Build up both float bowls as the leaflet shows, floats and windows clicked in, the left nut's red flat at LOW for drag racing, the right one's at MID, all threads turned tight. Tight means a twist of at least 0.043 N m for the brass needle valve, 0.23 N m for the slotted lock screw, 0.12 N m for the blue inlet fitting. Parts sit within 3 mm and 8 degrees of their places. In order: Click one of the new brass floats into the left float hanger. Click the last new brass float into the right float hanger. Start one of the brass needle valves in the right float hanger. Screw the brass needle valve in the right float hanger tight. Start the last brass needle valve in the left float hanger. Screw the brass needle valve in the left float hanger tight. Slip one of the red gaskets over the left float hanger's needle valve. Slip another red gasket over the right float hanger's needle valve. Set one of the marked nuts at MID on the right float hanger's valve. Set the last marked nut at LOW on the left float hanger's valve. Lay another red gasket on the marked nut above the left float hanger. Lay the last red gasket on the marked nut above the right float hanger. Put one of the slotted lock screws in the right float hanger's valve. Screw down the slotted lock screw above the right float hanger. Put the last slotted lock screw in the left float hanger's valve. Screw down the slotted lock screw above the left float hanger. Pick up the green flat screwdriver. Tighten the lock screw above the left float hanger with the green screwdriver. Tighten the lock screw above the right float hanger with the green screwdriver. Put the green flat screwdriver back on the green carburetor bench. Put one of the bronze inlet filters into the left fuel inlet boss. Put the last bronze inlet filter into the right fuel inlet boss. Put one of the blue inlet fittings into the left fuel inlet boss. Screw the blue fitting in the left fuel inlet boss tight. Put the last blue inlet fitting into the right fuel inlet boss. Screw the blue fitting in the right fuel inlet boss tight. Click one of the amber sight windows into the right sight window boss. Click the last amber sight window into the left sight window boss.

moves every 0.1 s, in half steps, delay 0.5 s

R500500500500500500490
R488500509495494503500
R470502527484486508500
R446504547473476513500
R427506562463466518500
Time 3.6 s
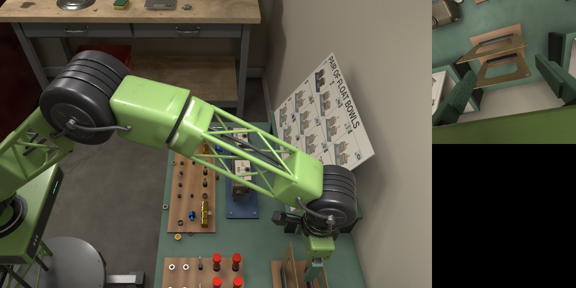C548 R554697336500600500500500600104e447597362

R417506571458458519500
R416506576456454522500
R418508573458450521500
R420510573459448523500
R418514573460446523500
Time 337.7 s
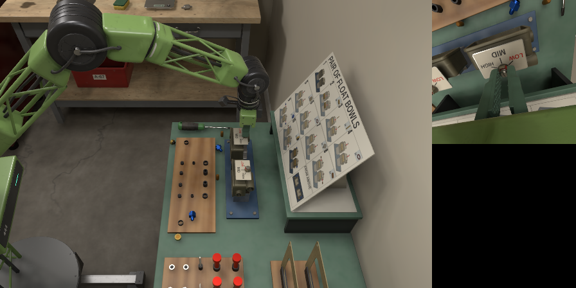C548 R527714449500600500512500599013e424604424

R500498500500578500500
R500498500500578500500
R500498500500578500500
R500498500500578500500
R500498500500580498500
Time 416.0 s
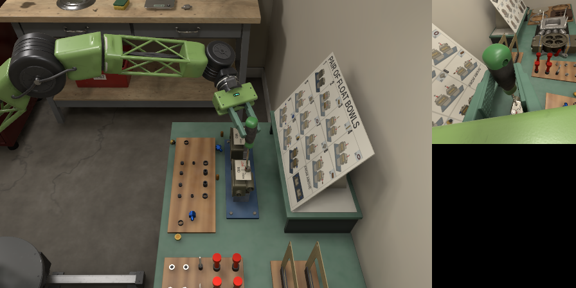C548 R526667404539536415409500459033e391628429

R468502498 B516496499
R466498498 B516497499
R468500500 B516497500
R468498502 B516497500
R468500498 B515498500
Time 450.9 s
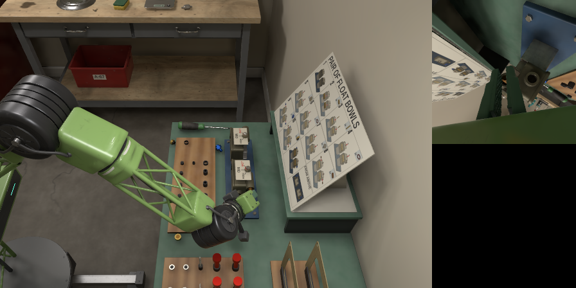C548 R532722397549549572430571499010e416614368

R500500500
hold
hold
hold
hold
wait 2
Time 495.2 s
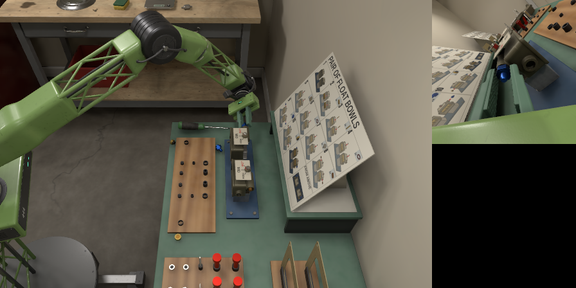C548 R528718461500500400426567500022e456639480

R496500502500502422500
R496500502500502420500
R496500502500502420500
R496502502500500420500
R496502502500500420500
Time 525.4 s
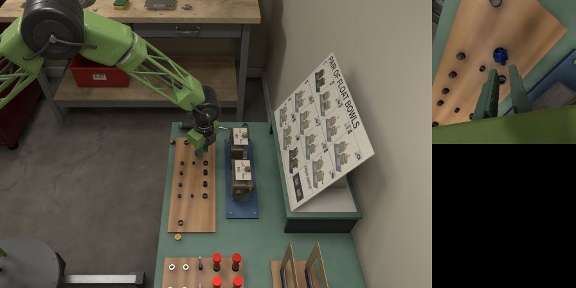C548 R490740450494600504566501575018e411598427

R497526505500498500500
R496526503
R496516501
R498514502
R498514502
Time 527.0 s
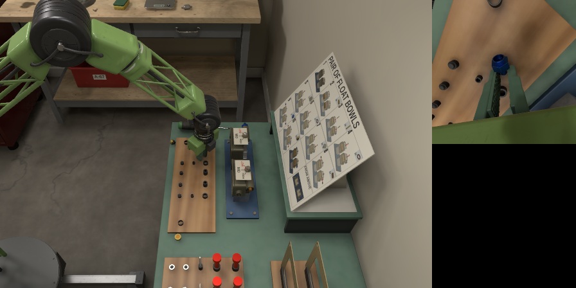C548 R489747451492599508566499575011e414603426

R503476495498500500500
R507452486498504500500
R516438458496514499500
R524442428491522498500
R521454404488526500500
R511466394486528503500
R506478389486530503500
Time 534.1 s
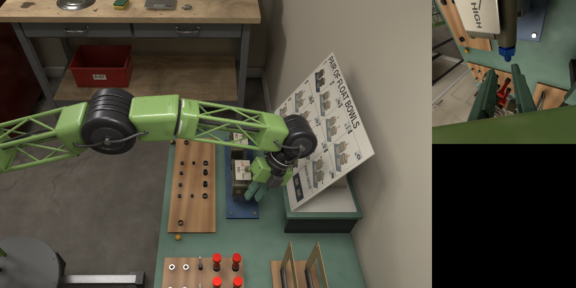C548 R526717387458589481586545523031e439644396

R501490506561468467500
R503492505558472462500
R503488505553476459500
R503488504548480456500
R503494504546480454500
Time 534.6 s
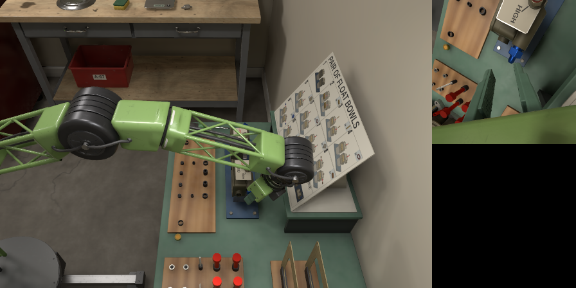C548 R527716388469593521572508569033e434632381

R503500504542476453500
R503506505540472453500
R501510506540470453500
R501512504538470456500
R501512506529478463500
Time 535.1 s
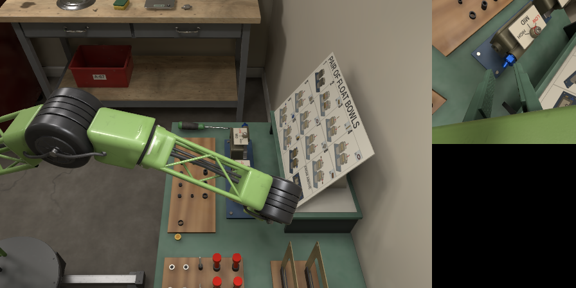C548 R528713390490579561543448574033e428621367

R501508504521486471500
R498504502518488476500
R500506502516490478500
R501506506515492483500
R498502509514494487500
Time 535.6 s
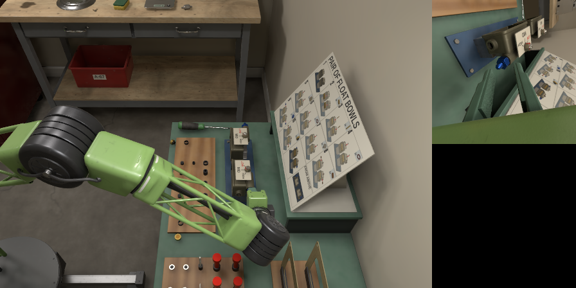C548 R528714391499552585494415552033e429627358

R499506506514494489500
R499504506514494487500
R502504508514496487500
R500502508514498489500
R500504508513498491500
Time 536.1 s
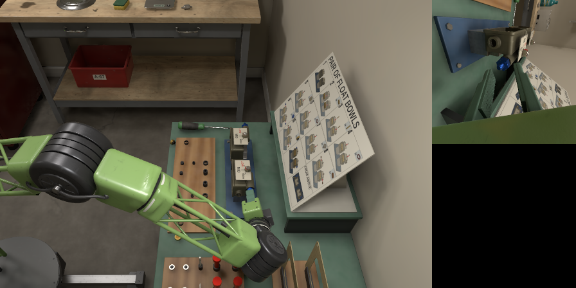C548 R528716392499537593469412535033e431634355

R500504508513496491500
R500502510513496491500
R500502510511498494500
R500502510509500496500
R500502510510500498500
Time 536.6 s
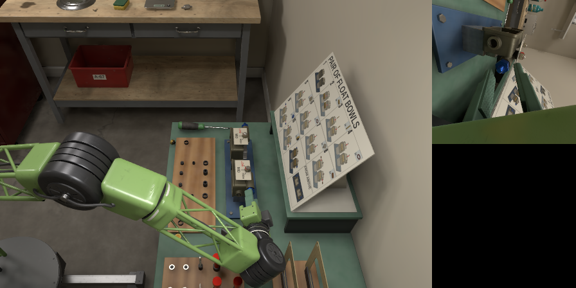C548 R528717394499525597457413522033e433639355

R500504510508500498500
R500502510506500501500
R500500510504502501500
R500500510504502501500
hold
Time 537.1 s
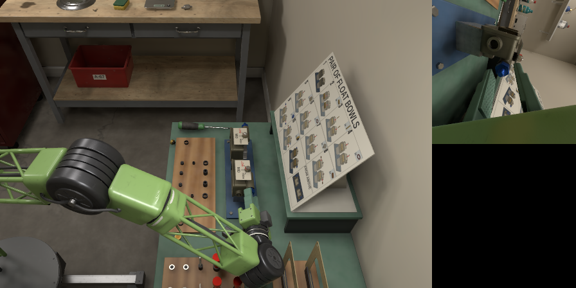C548 R528718397498515599451414512033e435644355

hold
hold
R500500500
R500500500500500498500
R500502500502498487500
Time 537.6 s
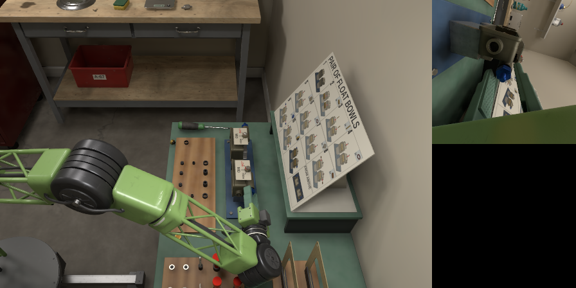C548 R528718400499509600451413507033e436646357

R500502500500496471500
R502502500500496449500
R500498500500494431500
R500500500501494422500
R500500500502494420500
R500500500502494420500
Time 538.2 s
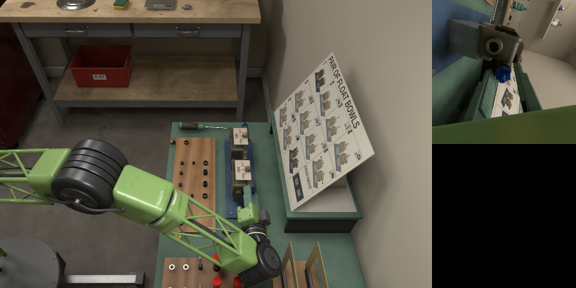C548 R528718400499508600447415506033e436647357

R500502500500494427500
R500500500499496455500
hold
hold
R500500500500500500484
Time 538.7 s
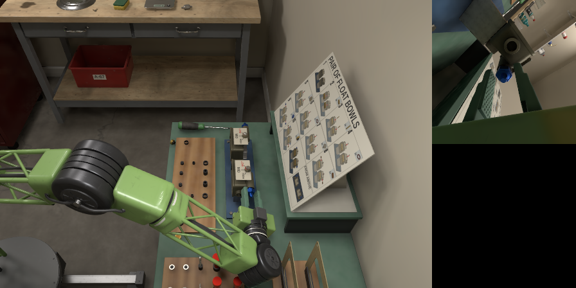C548 R528718400499508600407464502033e436647357

hold
hold
hold
hold
hold
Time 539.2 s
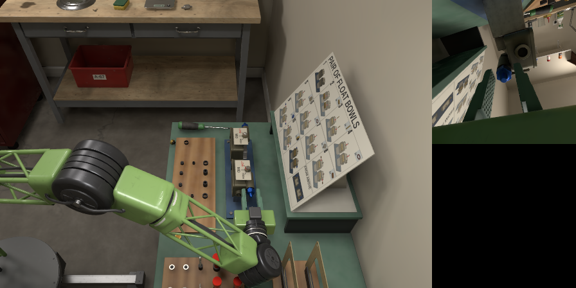C548 R528718400499509600400499499033e436647357

R500500500499500506490
R500500500499502535500
R500500500501506565500
R500500500499508578500
R500500500498508580500
R500500500498508580500
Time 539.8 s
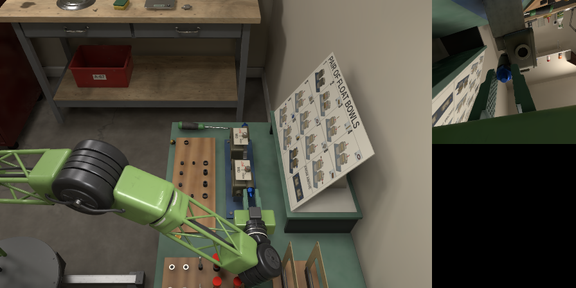C548 R528718400499509600400499499024e436647357

R500500500498508580500
R500500500497508578500
R500500500497508578500
R500500500498506580500
R500500498498506580500
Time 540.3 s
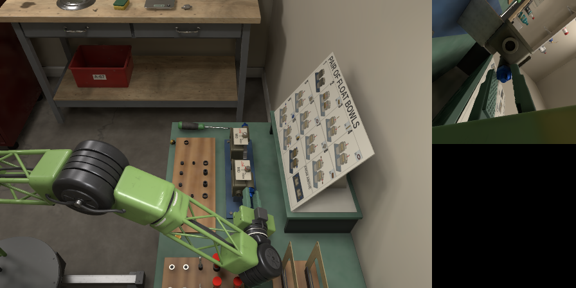C548 R528718400498508600417445503024e436647357

R500500500498506580500
R500500500498508580500
R500500500498506580500
R500502498497506578500
R500502498497506578500
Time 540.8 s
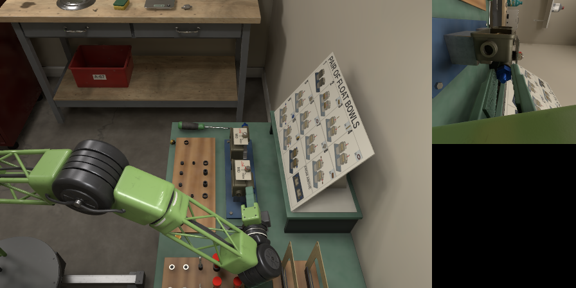C548 R528718400499508600479402507024e436647357

R500502500498508580500
R500502500498508580504
R500502498498506580500
R500502498498506580500
R500502498498506580500
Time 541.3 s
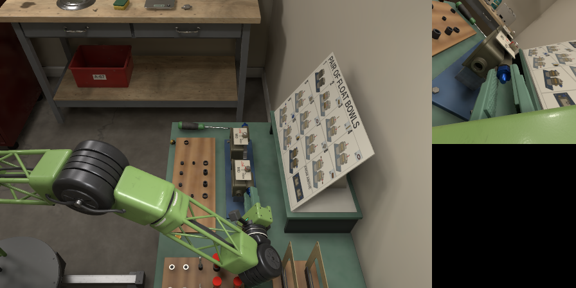C548 R528718400498508600553416507022e436647357

R500502498498506580500
R500502498500508580500
R500502498500508580500
R500502498498508580500
R500502498498508580500
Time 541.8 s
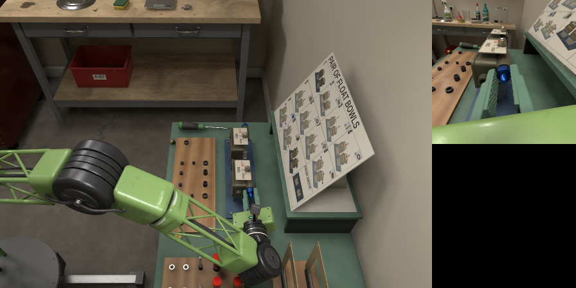C548 R528718400499508600597477503022e436647357

R500502500498508580500
R500500498498506580500
R500500498497506578500
R500500498497508578500
R500500500498508580500
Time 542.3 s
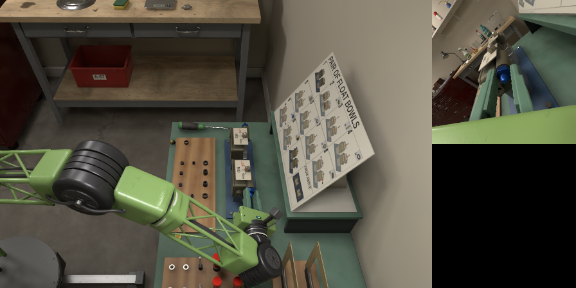C548 R528718400498508600585552497022e436647357

R500500500498508580500
R500500498498508580500
R500500498498506580500
R500500498498504570500
R500500500498504539500
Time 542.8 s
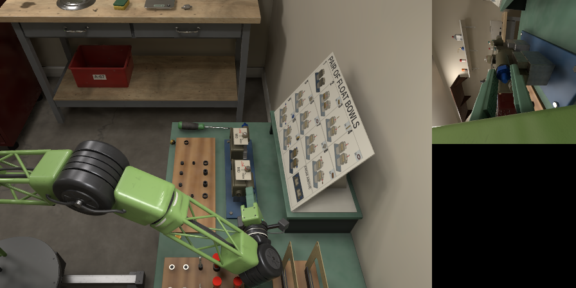C548 R528718400498508600525597493022e436647357

hold
hold
R500500498500500498510
hold
hold
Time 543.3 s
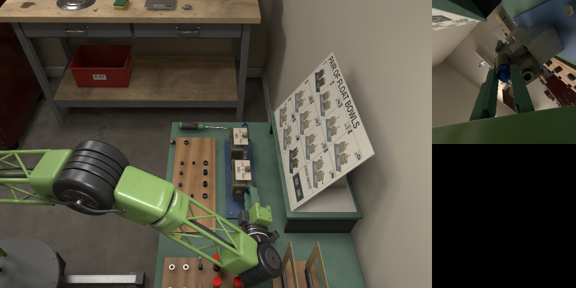C548 R528718400498508600452588492022e436647357

hold
hold
R500500502499496476500
R500500502501494443500
R500500502501494426500
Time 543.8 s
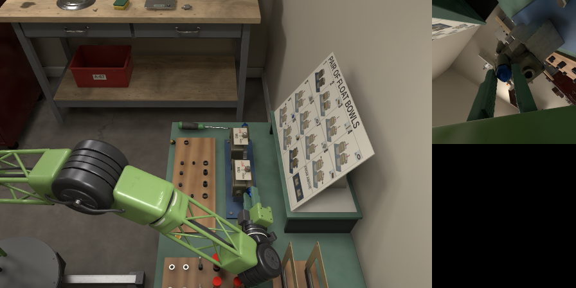C548 R528718400499508600448585493031e436646356

R498500500500494420500
R498500500500494420500
R500500500502492420500
R502502500502492420500
R500502500501494422500
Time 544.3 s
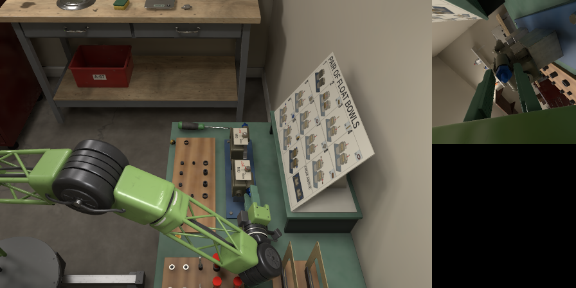C548 R528718400499508600475596491032e436647357

R498498500501494422500
R500498500500494420500
R502502500500494420500
R500500500502492420500
R500500500502492420500
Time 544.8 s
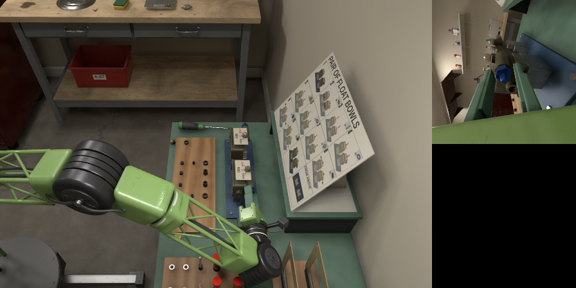C548 R528719400499508600550586493032e436647357

R500500500500494420500
R500500500500494420500
R500500500500492420500
R500502500501492422500
R500498500503494422500
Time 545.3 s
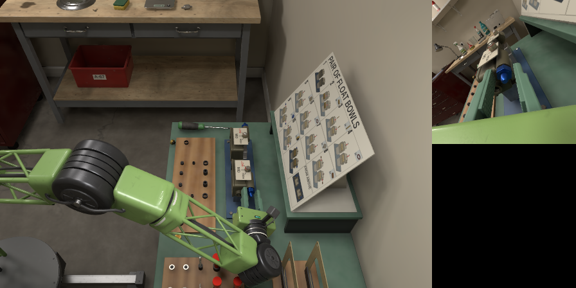C548 R528718400499508600596527499032e436647357

R500500500502494420500
R500500500500494420500
R500500500500494420500
R500500500500492420500
R500500500501492422500
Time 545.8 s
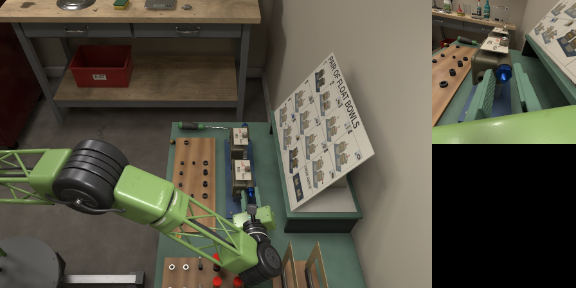C548 R528718400499509600588452505032e436647357

R500500500501494422500
R500500500500494420500
R500500500500492420500
R500500500502492420500
R500500500502494420500
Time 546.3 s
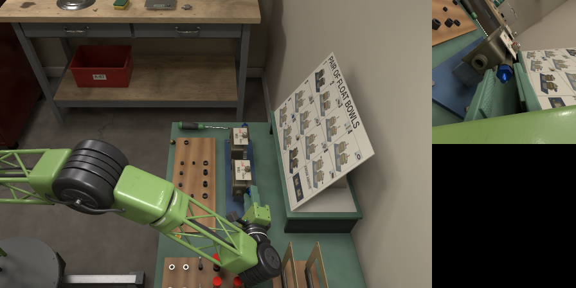C548 R528719400499509600529405509032e436647357

R500500500500494420500
R500498500500494420500
R500500500501494422500
R500500500501492422500
R500500500500492420500
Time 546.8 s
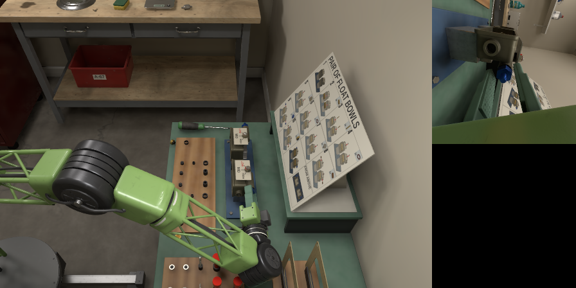C548 R528719400499508600454412507032e436647357

R500502500501494424500
R500500500500496451500
hold
hold
R500500500500500500485
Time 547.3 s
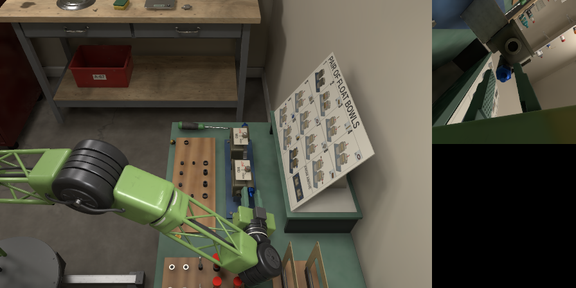C548 R528718400498509600405469501032e436647357

hold
hold
hold
R500500500501500504500
R500500500500504531494
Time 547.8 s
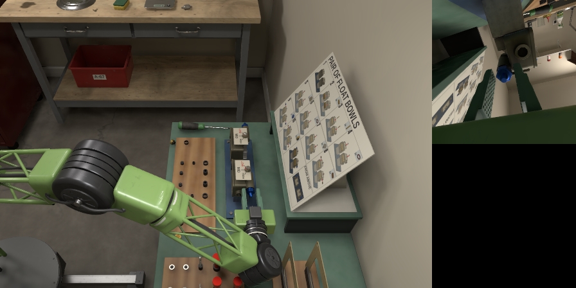C548 R528718400499509600400498499032e436647357

R500500500500506563500
R500500500499506578500
R500500500498508580500
R500500500497508578500
R500500500499508578500
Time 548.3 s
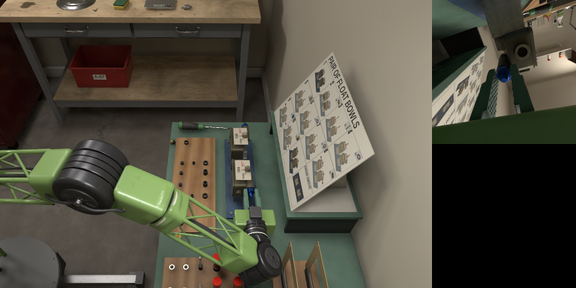C548 R528718400499509600400493499022e436647357

R500500500500508580500
R500500500498508580500
R500500498498508580500
R500500498498508580500
R500500500497506578500
